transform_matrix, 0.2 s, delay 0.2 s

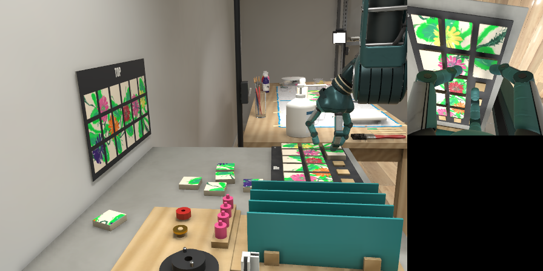R 108 -333 59, 8 -1 -100, -92 39 -8, 57, tips 0 -37 152, 35 20 152, -29 17 151. Base. Camera 266 660 366, 19 -94 -27, -98 -19 -5
matrix: -0.387 -0.918 0.081 0.108 -0.922 0.388 -0.008 -0.333 -0.024 -0.078 -0.997 0.059; gripper: 0.057; thumb: 0.000 -0.037 0.152; index: 0.035 0.020 0.152; middle: -0.029 0.017 0.151
base: 0.000 0.000 0.000

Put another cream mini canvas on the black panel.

matrix: 0.243 -0.968 0.060 0.203 -0.970 -0.244 -0.004 -0.283 0.018 -0.057 -0.998 0.067; gripper: 0.060; thumb: 0.000 -0.039 0.153; index: 0.034 0.019 0.153; middle: -0.032 0.019 0.152
